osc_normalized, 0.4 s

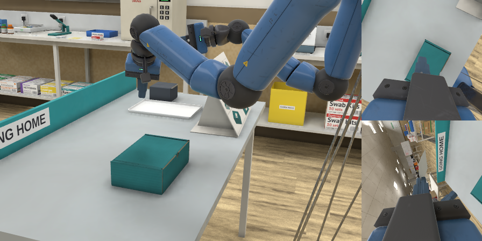R 636 -151 374, 91 37 -20, -21 -2 -98, 0. L 630 5 249, 30 -38 -87, -88 -46 -10, 0. Base. Camera -27 984 546, 45 -84 -31, -88 -48 2

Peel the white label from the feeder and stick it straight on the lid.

[0.000, 0.000, 0.000, 0.000, 0.000, 0.000, 1.00, 0.000, 0.000, 0.000, 0.000, 0.000, 0.000, 1.00, -0.083, 0.307, -0.014]
